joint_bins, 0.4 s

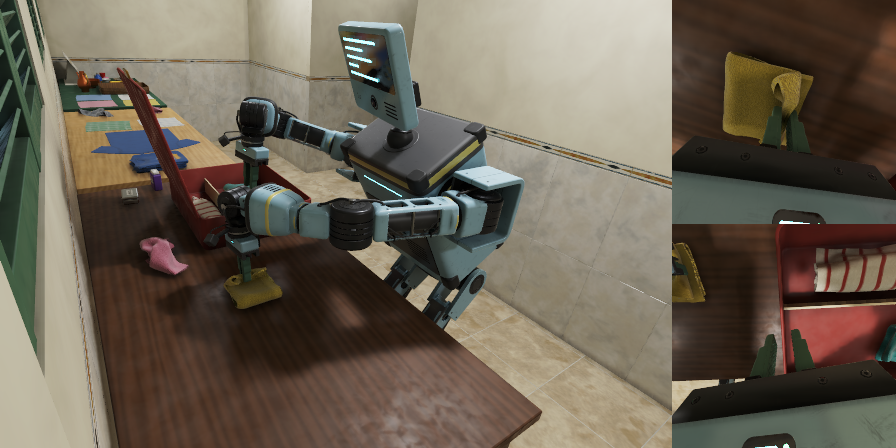R joints 134 61 -81 116 101 -103 47, 451 -292 200, 9 0 -100, 19 -98 2, 22. L joints 121 -8 -95 55 91 -93 66, 562 -55 38, -2 13 -99, 5 -99 -13, 9. Torso joints 358. Base. Camera 857 801 654, -50 -74 -45, -85 53 6

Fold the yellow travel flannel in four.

128 128 128 128 128 128 128 51 127 126 128 125 128 128 127 17 128 128 128 128
